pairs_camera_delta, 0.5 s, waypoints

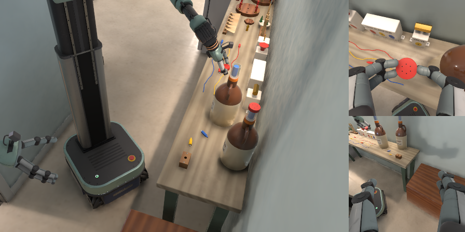R -368 126 876, 81 22 54, 26 69 -67, 126, tips 0 -75 146, 12 74 147, -12 74 147. L 246 -229 1389, 50 52 69, -2 81 -59, 34, tips 0 26 129, 12 -24 131, -12 -25 130. Base. Camera 1028, 8 -68 -73

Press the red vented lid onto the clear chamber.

R: position x=+0 y=+0 z=+0 rotation rx=-0.1 ry=+0.0 rz=+0.0 | L: position x=-28 y=-6 z=-170 rotation rx=-1.6 ry=-6.5 rz=+7.4 grip=-14 thumb thumb_x=+0 thumb_y=-6 thumb_z=-2 index index_x=+0 index_y=+6 index_z=-2 middle middle_x=+0 middle_y=+5 middle_z=-1 | base forward=+0 left=+0 turn_left=+0.0
